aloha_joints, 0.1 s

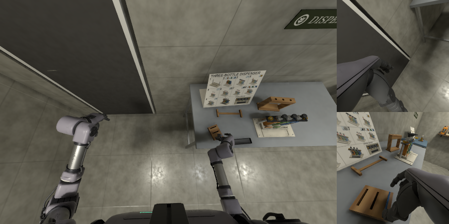R joints -23 9 96 -32 -52 106, 337 -403 67, 36 10 -93, 21 -98 -3, 41, tips 15 8 124, 24 84 126, 5 43 74, -11 40 66, -27 37 60. L joints -6 35 122 29 -88 -2, 394 404 240, -22 22 -95, -92 26 28, 96, tips 15 12 123, 26 -105 124, 5 -106 125, -16 -106 122, -40 -102 103. Torso joints 729. Base. Camera 216 -2 917, 36 -1 -93, -3 -100 0
[-0.113, 0.613, 2.122, 0.510, -1.544, -0.043, 1.00, 0.015, 0.012, 0.123, 0.026, -0.105, 0.124, 0.005, -0.106, 0.125, -0.016, -0.106, 0.122, -0.040, -0.102, 0.103, -0.408, 0.155, 1.676, -0.555, -0.913, 1.857, 0.42, 0.015, 0.008, 0.124, 0.024, 0.084, 0.126, 0.005, 0.043, 0.074, -0.011, 0.040, 0.066, -0.027, 0.037, 0.060, 0.729, 0.000, 0.000, 0.000]

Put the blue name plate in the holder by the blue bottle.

[-0.112, 0.613, 2.123, 0.510, -1.545, -0.043, 1.00, 0.015, 0.012, 0.123, 0.026, -0.105, 0.124, 0.005, -0.106, 0.125, -0.016, -0.106, 0.122, -0.040, -0.102, 0.103, -0.394, 0.151, 1.610, -0.580, -0.864, 1.888, 0.42, 0.015, 0.009, 0.124, 0.023, 0.084, 0.126, 0.005, 0.043, 0.074, -0.011, 0.040, 0.066, -0.027, 0.037, 0.060, 0.729, 0.000, 0.000, 0.000]
